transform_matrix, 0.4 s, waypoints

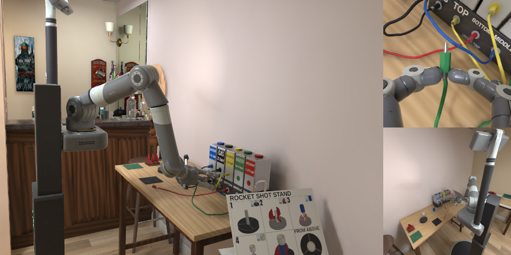R 574 -248 122, 74 44 -51, 62 -75 24, 8, tips 0 -19 159, 30 109 169, 0 12 161, -30 83 181. Base. Camera -176 -1486 622, 49 86 -15, 87 -49 5
matrix: 0.282 0.615 0.736 0.574 0.492 -0.751 0.440 -0.248 0.824 0.238 -0.514 0.122; gripper: 0.008; thumb: 0.000 -0.019 0.159; index: 0.030 0.109 0.169; middle: 0.000 0.012 0.161; ring: -0.030 0.083 0.181
base: 0.000 0.000 0.000

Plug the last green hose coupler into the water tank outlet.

matrix: 0.405 0.155 0.901 0.617 0.295 -0.955 0.032 -0.300 0.866 0.252 -0.433 0.143; gripper: 0.000; thumb: 0.000 -0.005 0.151; index: 0.030 0.105 0.171; middle: 0.000 -0.009 0.148; ring: -0.030 0.105 0.171
